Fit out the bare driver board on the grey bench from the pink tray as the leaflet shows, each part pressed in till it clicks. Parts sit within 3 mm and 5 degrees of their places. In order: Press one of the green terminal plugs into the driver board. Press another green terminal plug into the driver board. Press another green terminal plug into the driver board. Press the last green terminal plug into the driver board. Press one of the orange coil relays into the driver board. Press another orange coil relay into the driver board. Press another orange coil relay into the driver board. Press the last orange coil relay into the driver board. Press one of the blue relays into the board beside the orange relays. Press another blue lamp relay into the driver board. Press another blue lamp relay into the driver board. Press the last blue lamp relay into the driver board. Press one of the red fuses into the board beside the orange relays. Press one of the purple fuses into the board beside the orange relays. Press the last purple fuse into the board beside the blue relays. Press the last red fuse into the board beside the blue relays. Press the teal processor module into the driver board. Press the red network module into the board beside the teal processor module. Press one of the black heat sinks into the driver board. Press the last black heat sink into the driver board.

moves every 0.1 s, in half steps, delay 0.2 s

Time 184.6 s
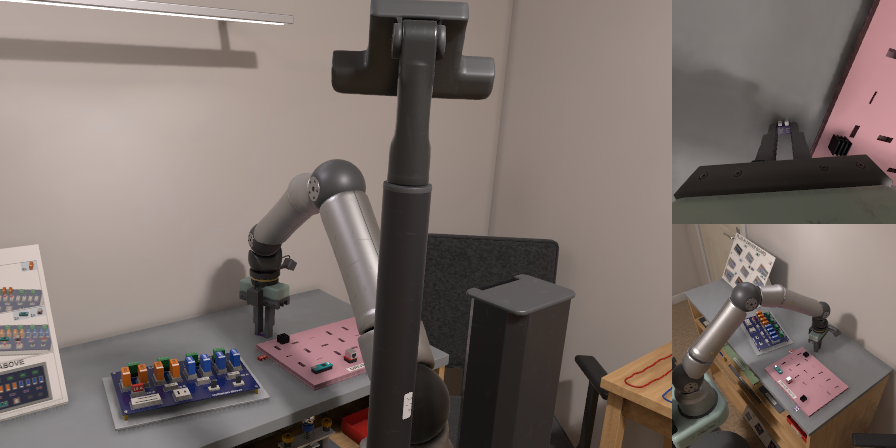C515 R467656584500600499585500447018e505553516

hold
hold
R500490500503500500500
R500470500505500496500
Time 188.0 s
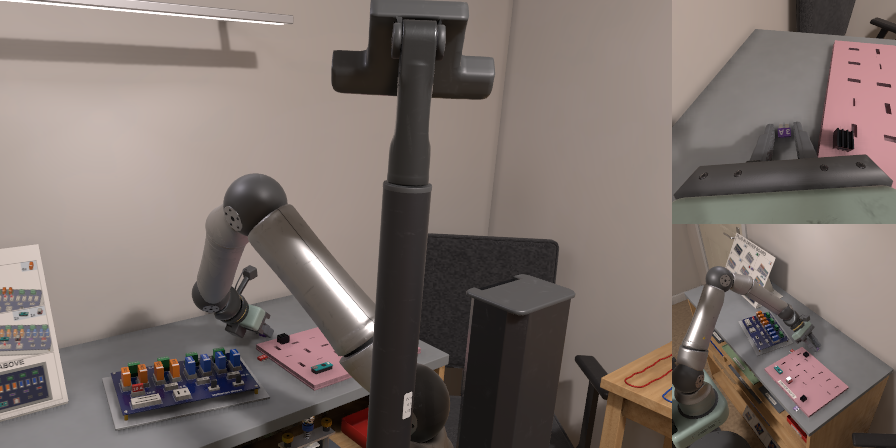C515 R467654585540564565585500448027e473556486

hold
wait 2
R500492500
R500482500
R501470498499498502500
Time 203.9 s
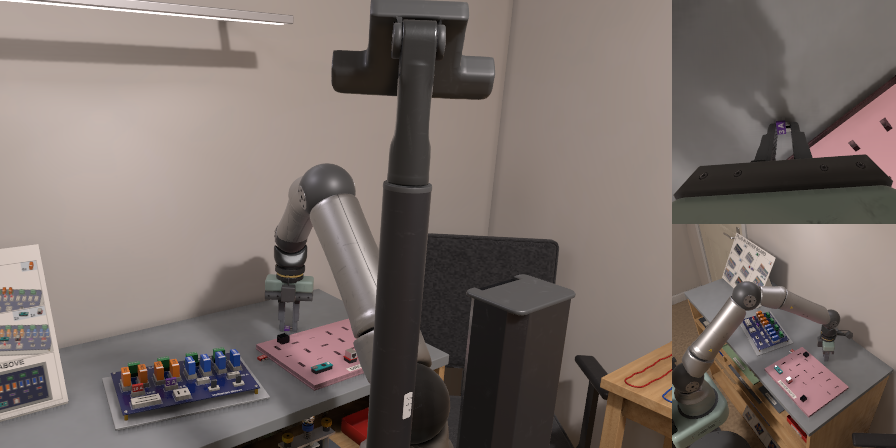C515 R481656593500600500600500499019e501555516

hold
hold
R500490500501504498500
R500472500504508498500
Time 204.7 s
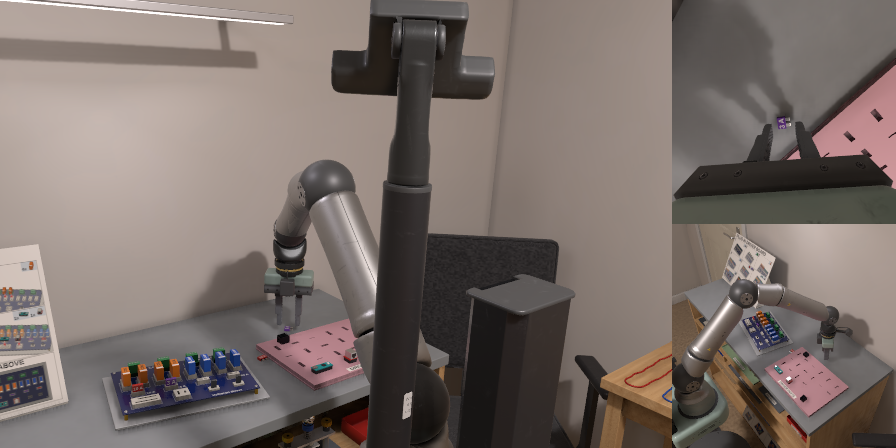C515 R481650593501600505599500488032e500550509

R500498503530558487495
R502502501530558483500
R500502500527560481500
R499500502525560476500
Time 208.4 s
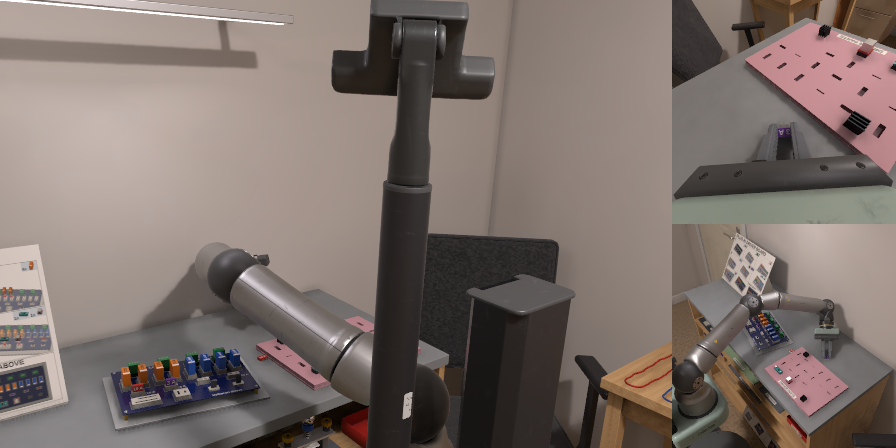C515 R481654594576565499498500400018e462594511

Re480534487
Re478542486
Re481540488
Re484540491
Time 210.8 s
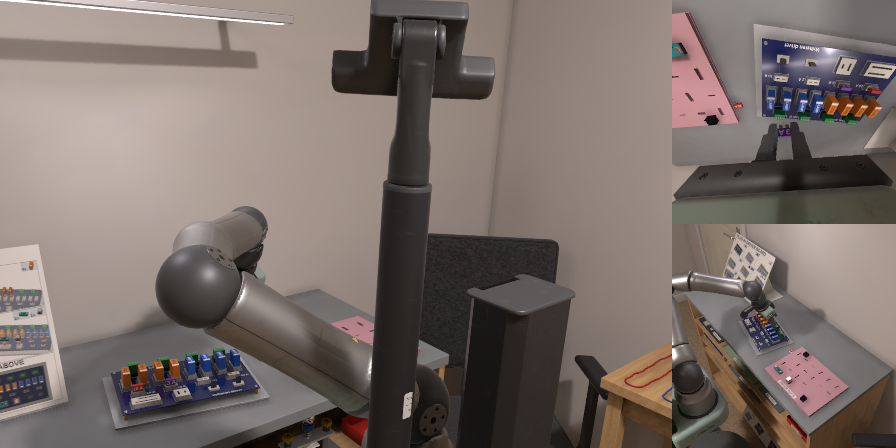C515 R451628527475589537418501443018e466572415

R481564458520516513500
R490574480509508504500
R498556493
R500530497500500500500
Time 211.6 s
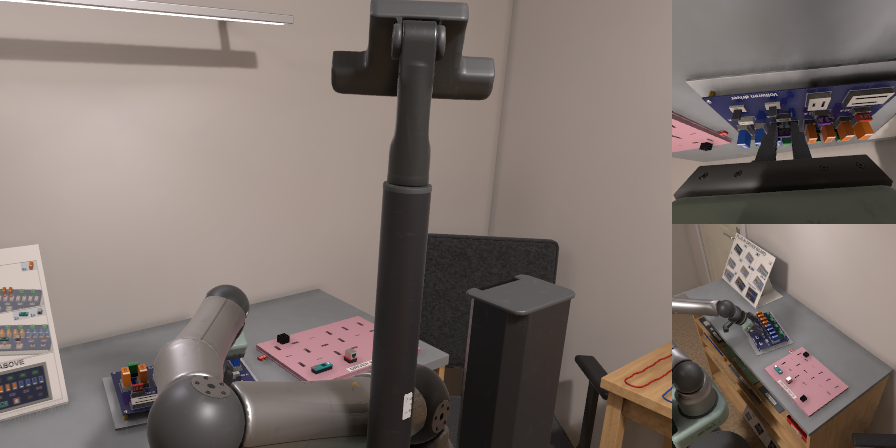C515 R446645516473579555410500456018e470594394

hold
hold
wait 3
R499504502503498502500
R499506502508498503500e500522490
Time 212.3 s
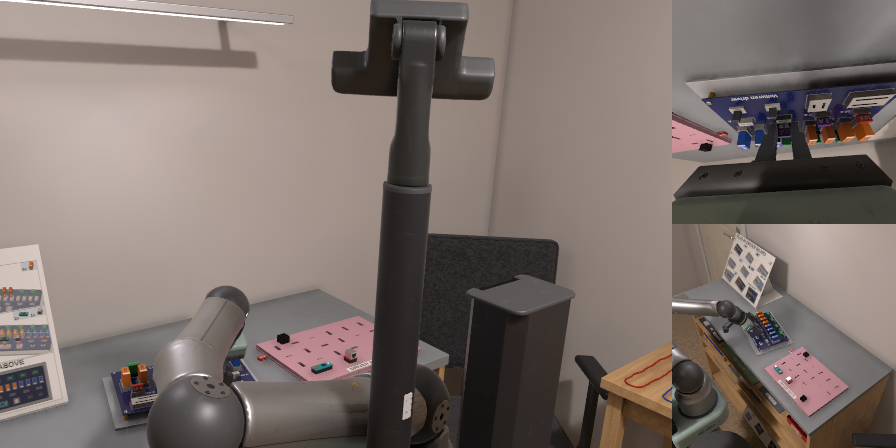C515 R446645516473579555410500456018e470594394

R500506500
R500508500
R500512503
R500516503
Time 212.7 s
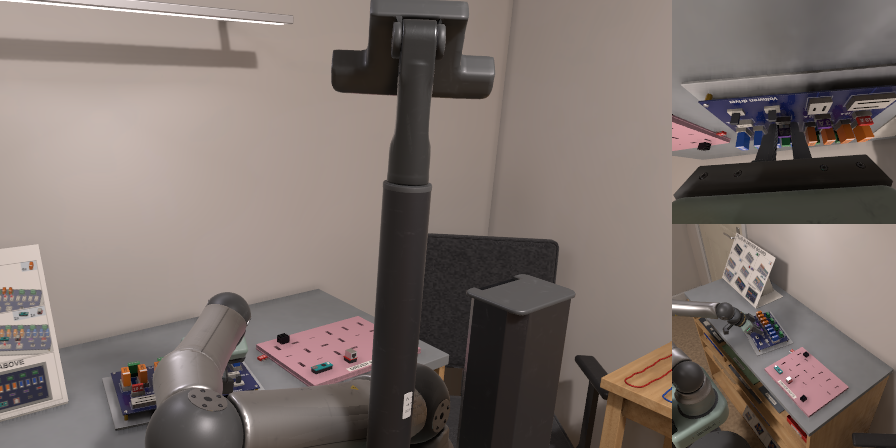C515 R446646516471576558411500455018e470597392

R499520504
R498522503
R496520505
R498514503498500499500
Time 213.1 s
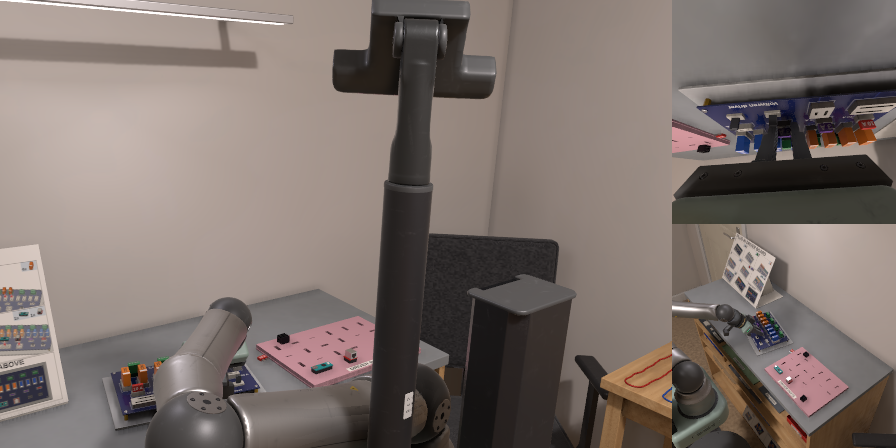C515 R446648516471576558411500455018e469598392

hold
hold
R499508502
R500504500
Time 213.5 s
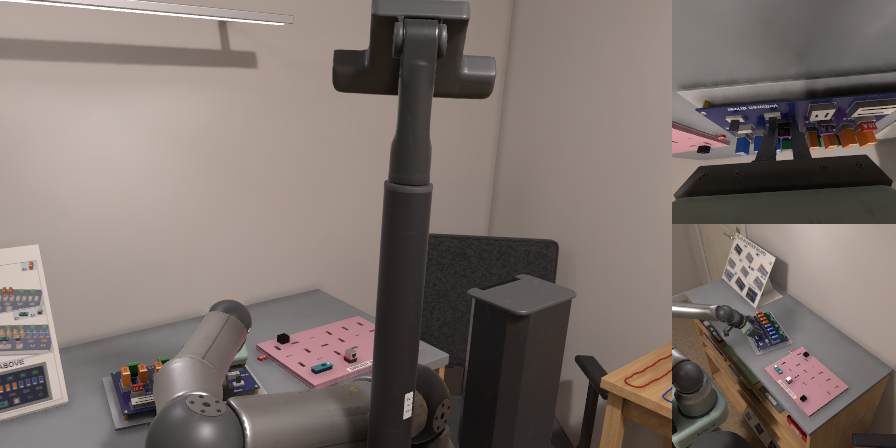C515 R446648516471575559411500455018e469598392

R500500500
R501498498
hold
hold
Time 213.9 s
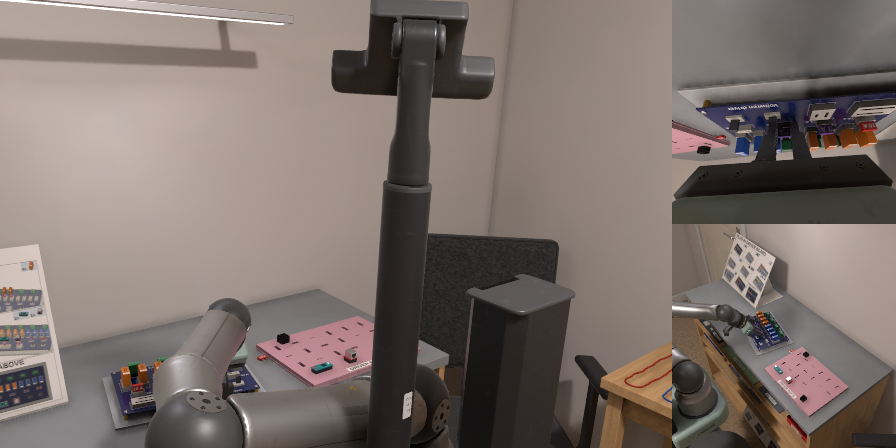C515 R446648516471576558411500455018e470597392

R501498498500500500513
hold
hold
hold
R500488503498498499500
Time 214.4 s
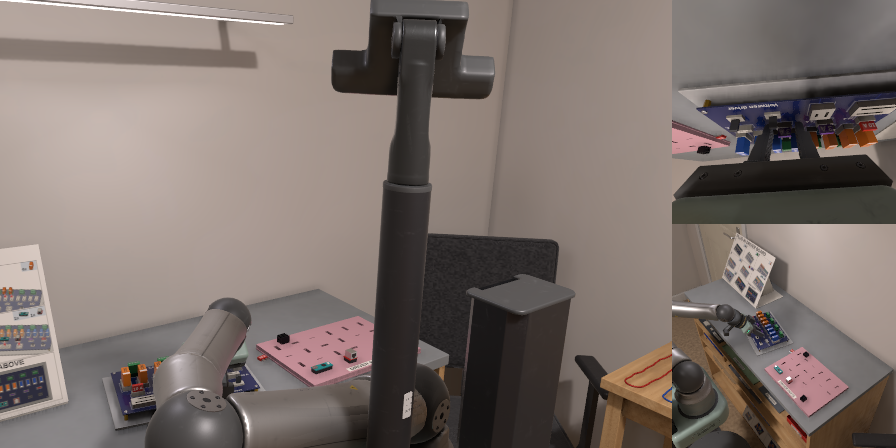C515 R446648516471576558411500455031e470597392

R502468504498494499500e500476513
R508454513491482496500e491444536
R513450522480468487500
R519464534470454477500
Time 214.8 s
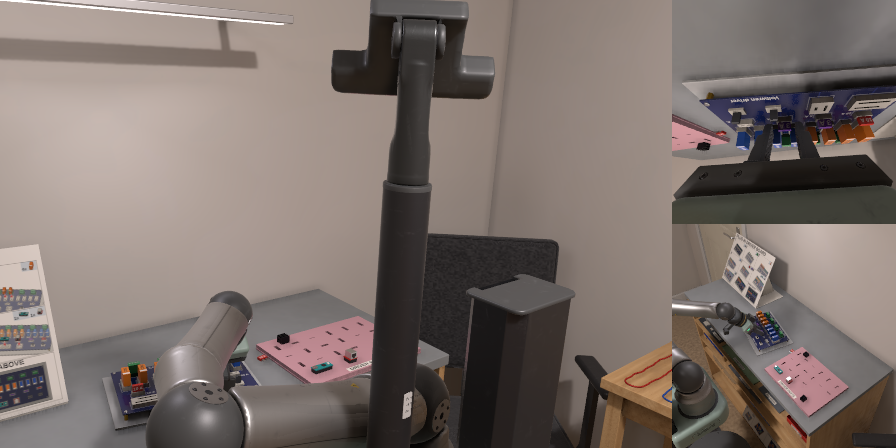C515 R446643517470577555413500451031e469591396

R524484538463444467500
R527496543463440459500
R527498543469440459500e474456634
R529498542479440464497e481478608
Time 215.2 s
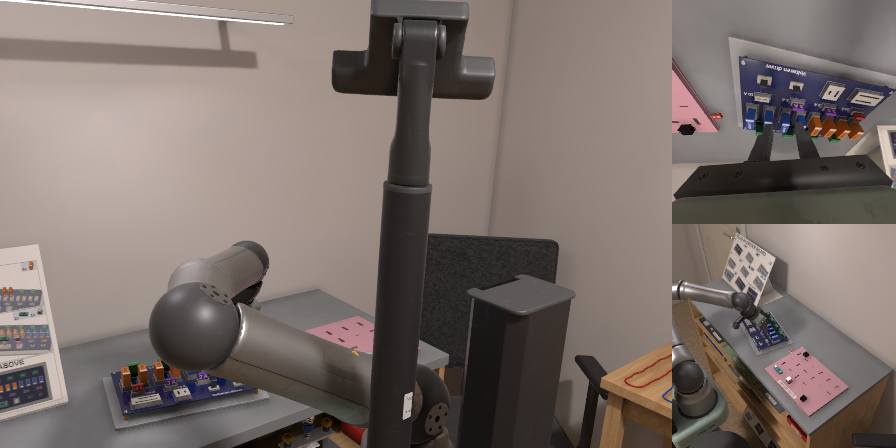C515 R451637525473593523436501423031e463568425

R527498543489440474500e492482584
R526500542495438486500
R526502542498438496500
R527500541500440503500
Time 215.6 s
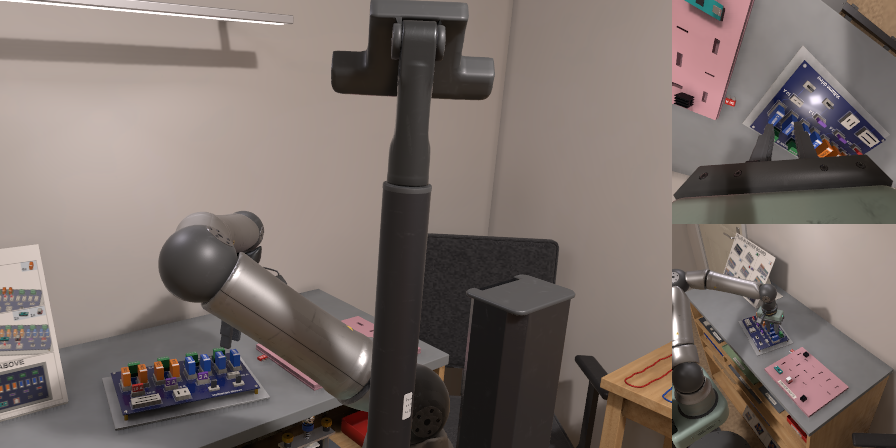C515 R457636534492600502479500402028e461563446

R526500542501440506500
R526500542500440503500e518478559
R527500543502440497500e511490551
R525506539503442492500e507496540
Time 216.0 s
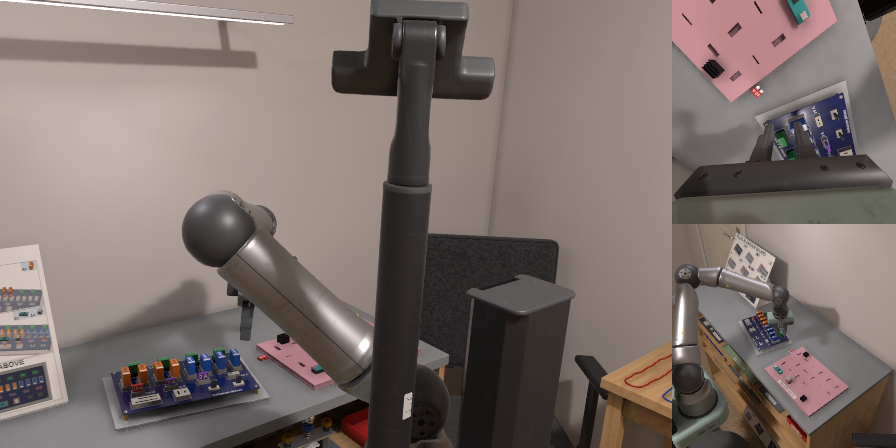C515 R463637544491600497526500404028e466556459

R522516534506450489500
R515534524507464490500
R509556514506480495500
R505558506502492497500
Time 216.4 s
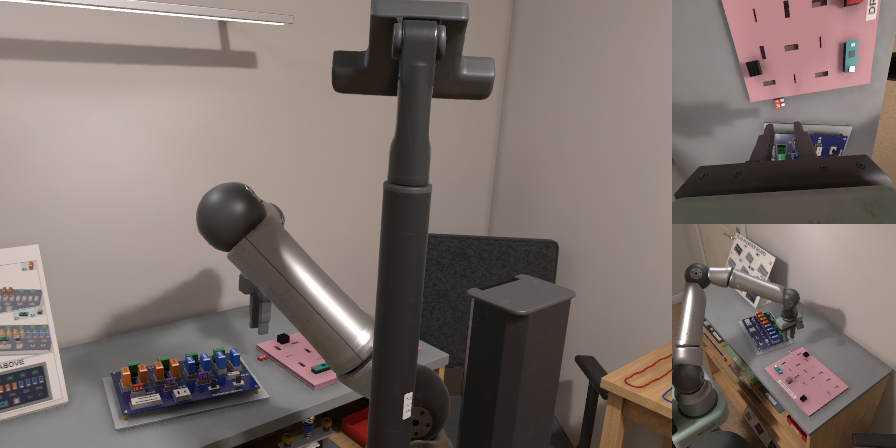C515 R469639552498600498563499422028e467556467

R502542501501496498500
R500522500
R500508500
R500502500
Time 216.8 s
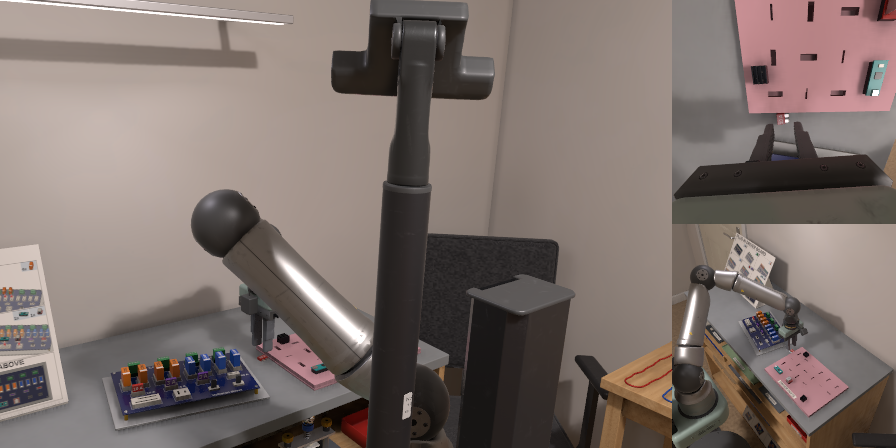C515 R470650553500600499568499427028e464559469

hold
R500500500
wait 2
R500508500
R499518502e489512504
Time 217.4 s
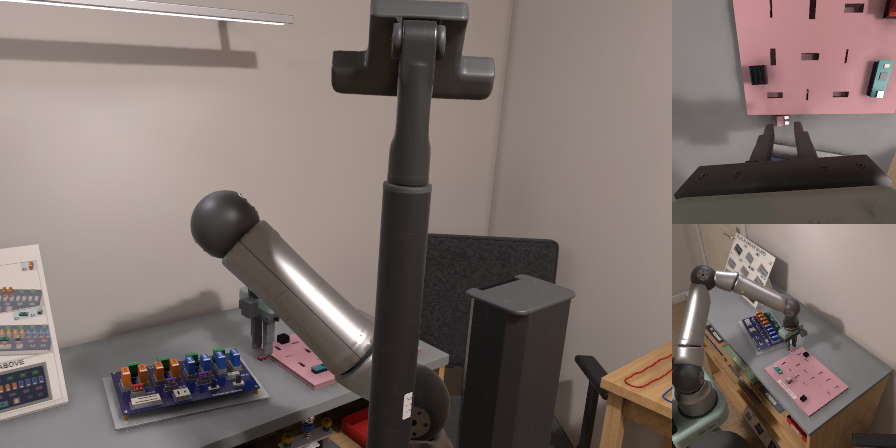C515 R470651553500600500568500427028e464559469

R499520502
R500518500
R502514501
R500510500
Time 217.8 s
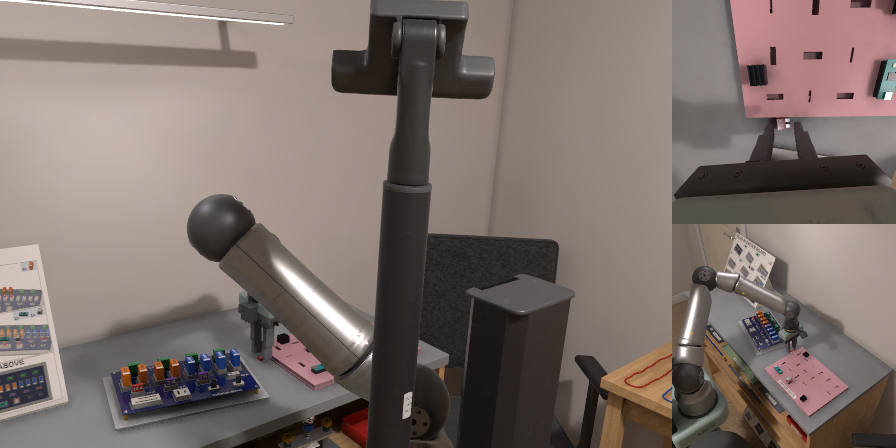C515 R469654553500600500568500427028e463561470

R498506499
hold
hold
R502500501500502500472
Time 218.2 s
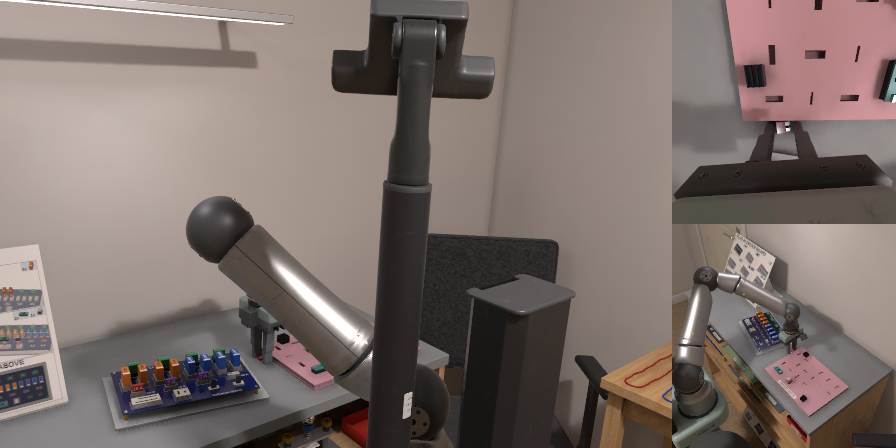C515 R469656553500600500568500427028e462562471

hold
R500500500500500500500
hold
hold
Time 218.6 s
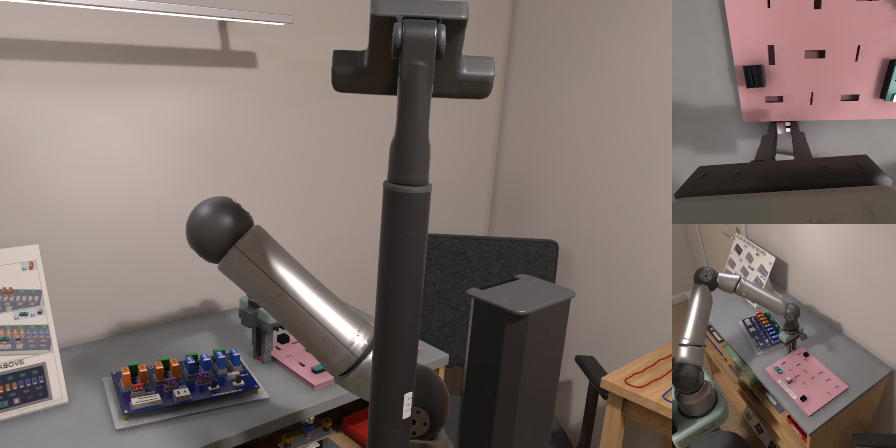C515 R469656553500600500568500426019e462562471

hold
R498478503500496500500
R494454505500490500500
R486434512500476500500
R478428519500460500500e522476501
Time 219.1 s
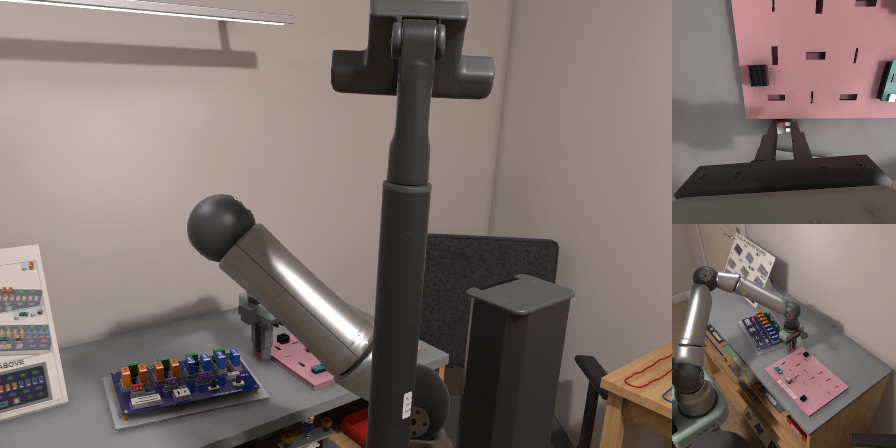C515 R469651554500600500570500429019e464560470

R472448524500448500500e516486515
R467476527500440500500e512494527
R466492532499438502500e510500533
R464500531499438502500
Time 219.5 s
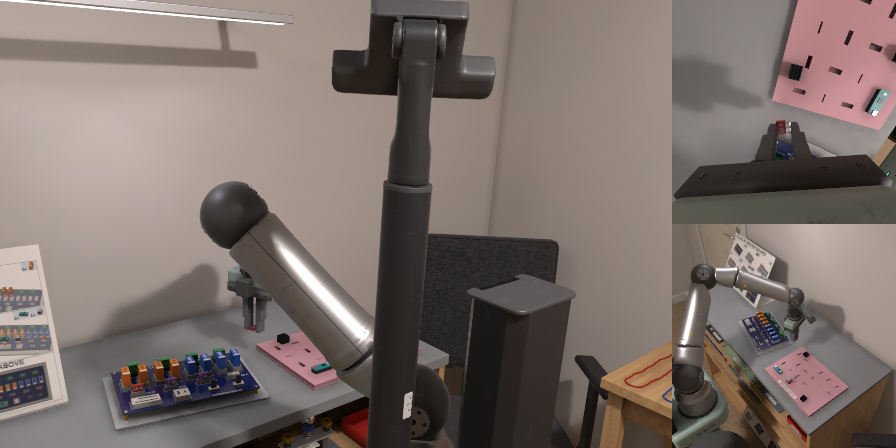C515 R463640559500600500592499460019e468556472

R464510531500438500500
R465524529500438500500
R471546525500446500500
R476560522502456501500e484528531
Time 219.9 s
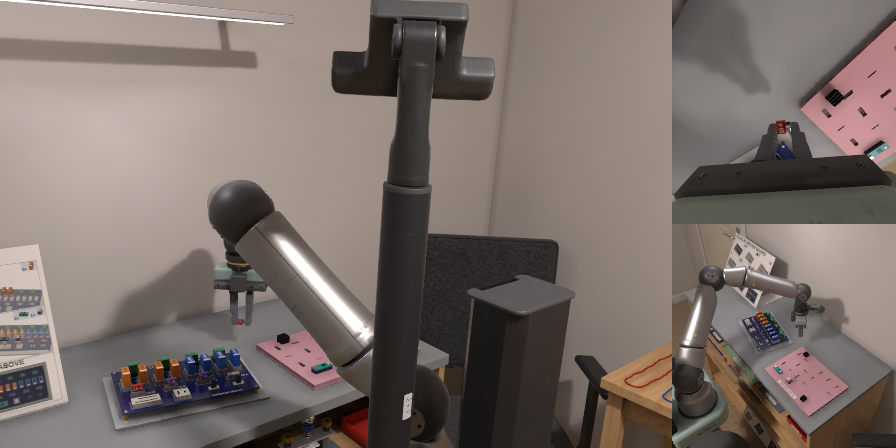C515 R455642566501600499600499508019e469558481

R483552512500472503500
R491534506500486500500
R498522503
R500518500
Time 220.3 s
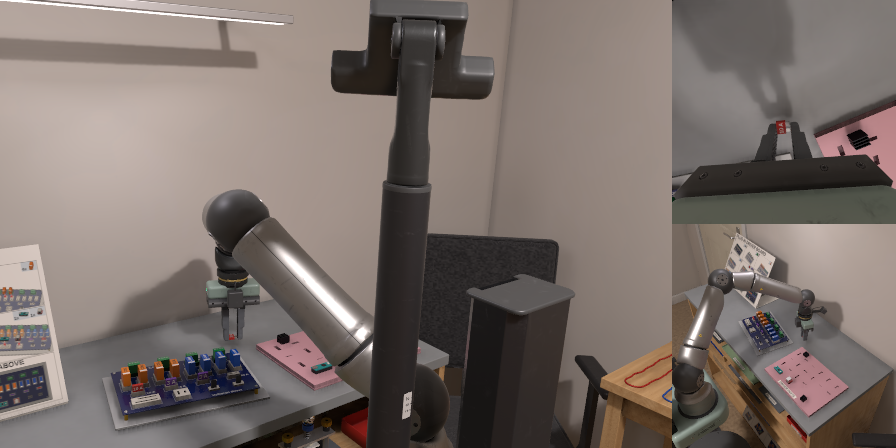C515 R451653569501600499595500531019e466563486

R501512498
R500508500
hold
R500502500
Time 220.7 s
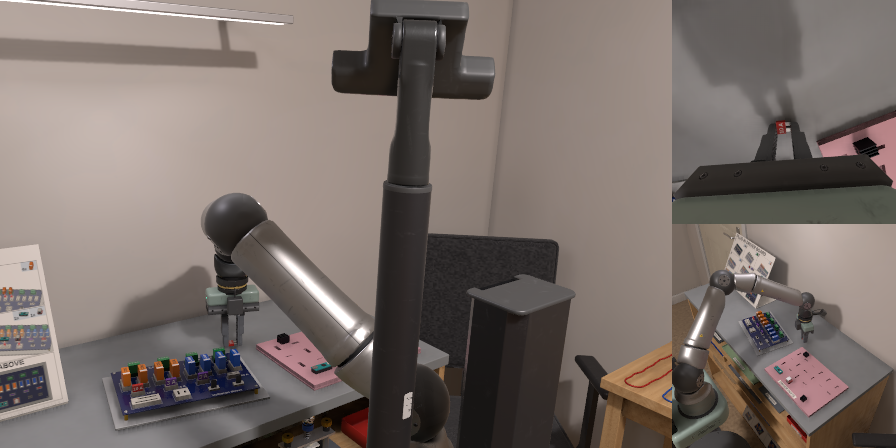C515 R451656569501600499595499531019e466564487

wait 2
R500502500499500502513
hold
R500500500500500500500
hold
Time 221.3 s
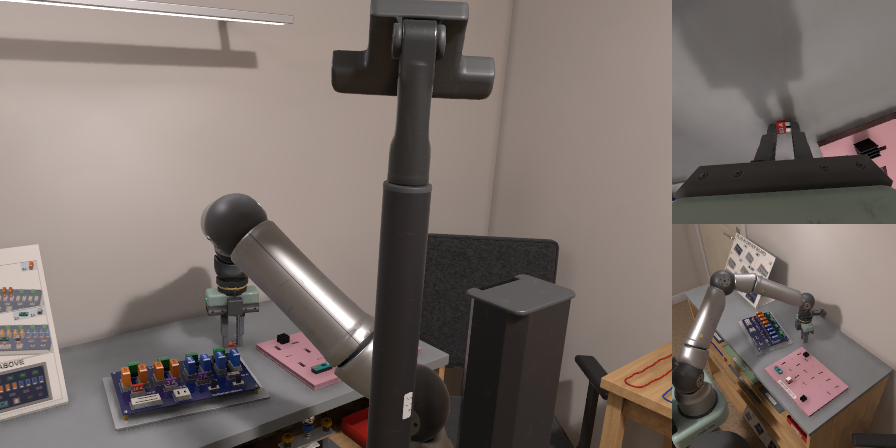C515 R451656569500600499595500531032e466564487

R500488500
R500468500
R497446490496494499500
R492428477491486496500e514476485
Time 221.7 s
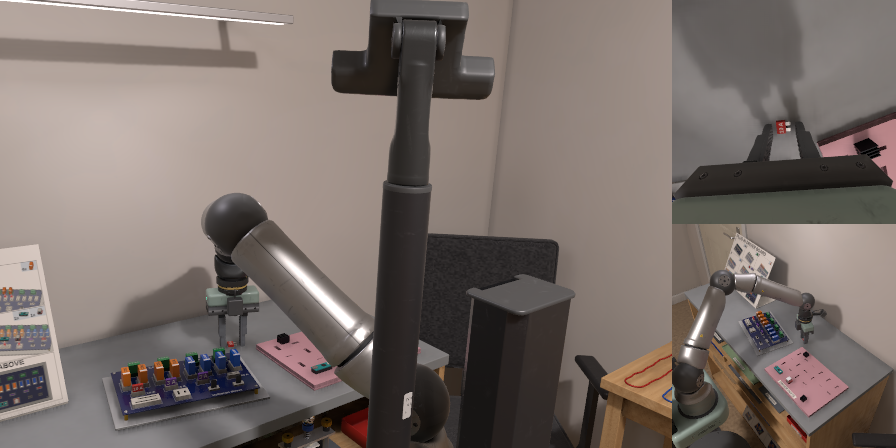C515 R451654569500600499595500531032e467562486

R490432460483472492500e511482486
R489454439474458488500
R495478434469450481500
R504492438470446477500
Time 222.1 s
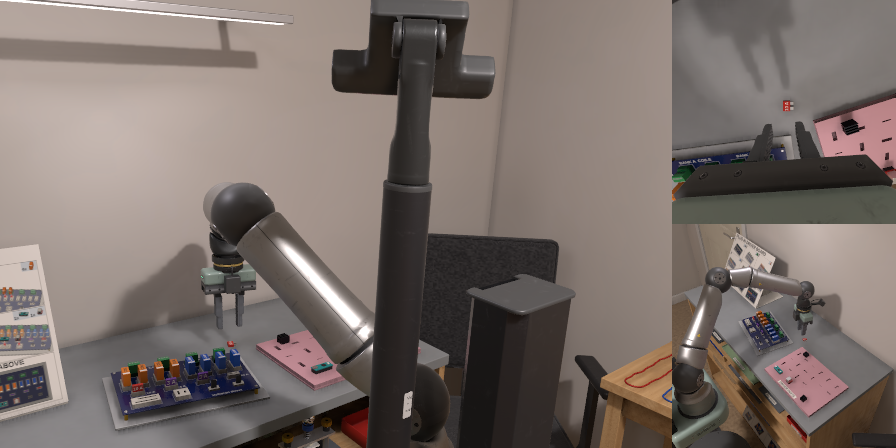C515 R449640562505599490589500546032e469558484

R515500451472444474495
R519500464475444471500
R522500481477444468500e470536500
R523502500481444466500
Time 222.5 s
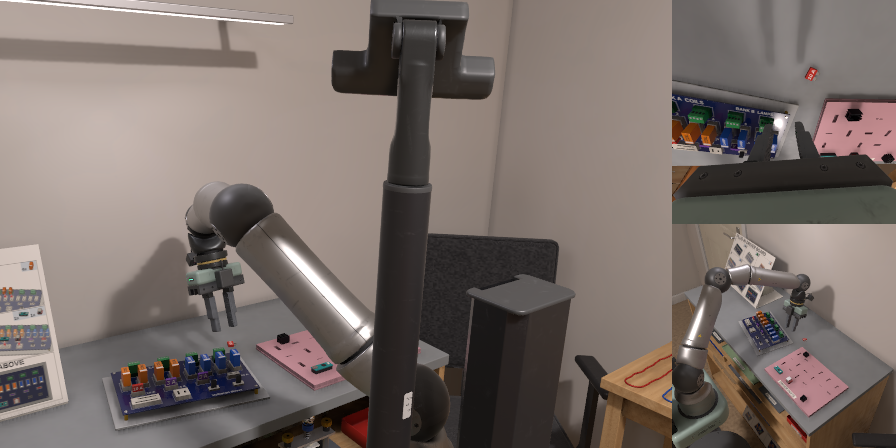C515 R451638550531592476562500578027e467561484

R521502516485444464500
R516500532489444462500
R507500548495444461500
R495502559499444462500
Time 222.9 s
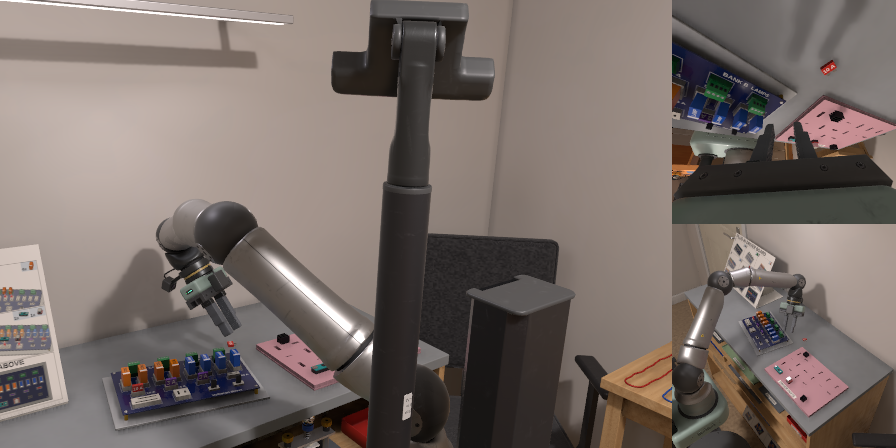C515 R456638551563576485523500597027e460570484

R483506565502448464500e465558493
R476512565506454469500e465560496
R476526552505464476500
R484542531505478486500
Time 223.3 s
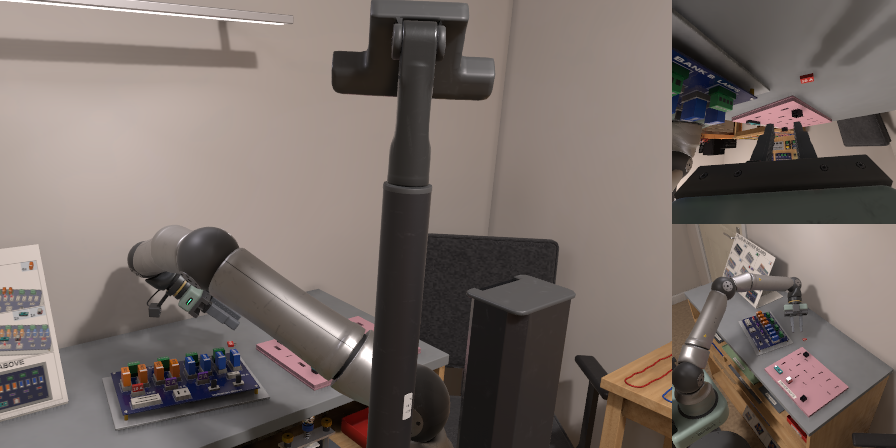C515 R454639564582555515482501598027e453582483

R492544514504490495500
R496530505
R499516502
R500506500
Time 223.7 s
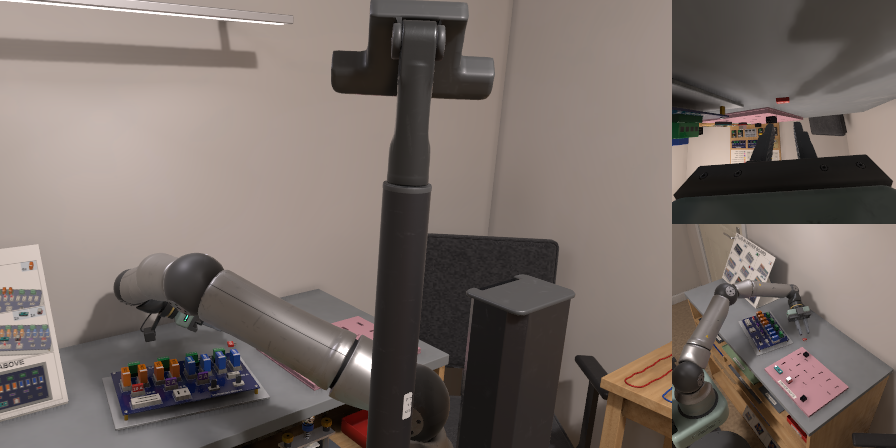C515 R451647570584547528468501595027e450590484

hold
hold
R500500500
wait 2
R500508500
R503518500
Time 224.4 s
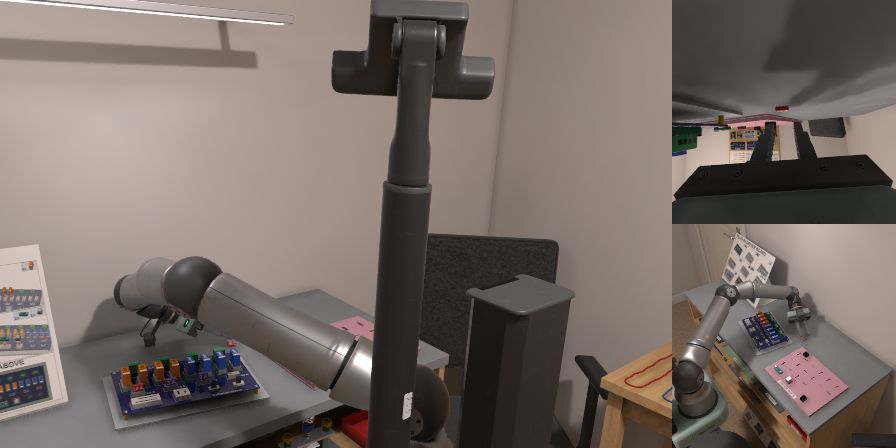C515 R451648570584547528468500595027e450590484

R503520500
R500518500
R500516500
R500512500
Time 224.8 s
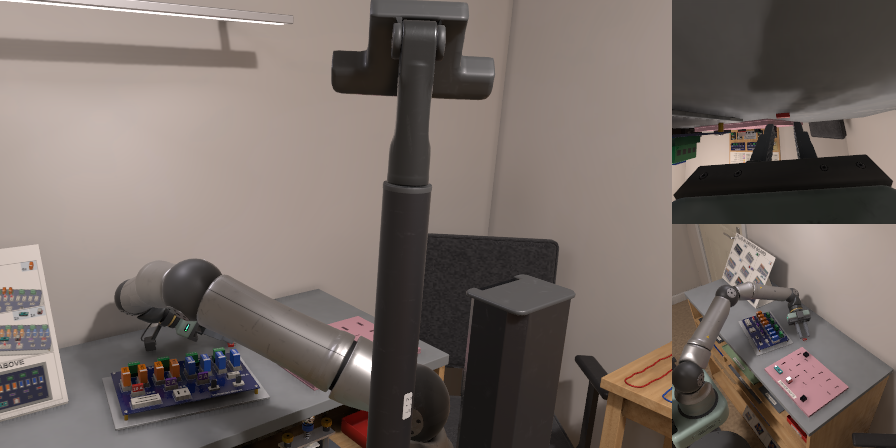C515 R451652570584547528468500595027e449592484

hold
R499502502
R500500500500500500473
hold
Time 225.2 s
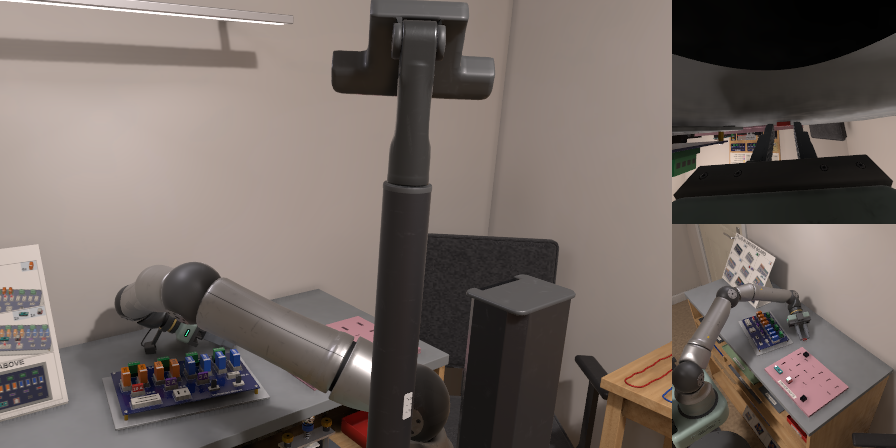C515 R451654570584547528468500595027e449593484

R500500500
hold
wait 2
R500486500
R500470497500502503500
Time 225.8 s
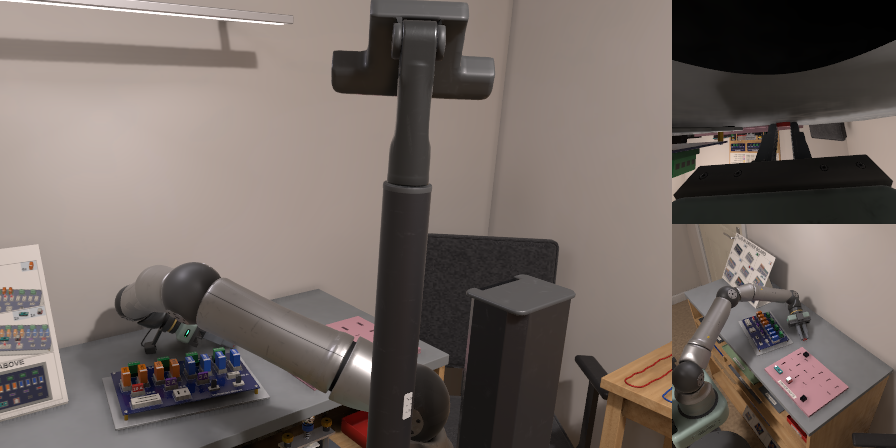C515 R451654570584547528468500595018e449593484

R502450491498508509500
R503434482495516516500
R507420468493528530500e533428503
R508416456493538540500
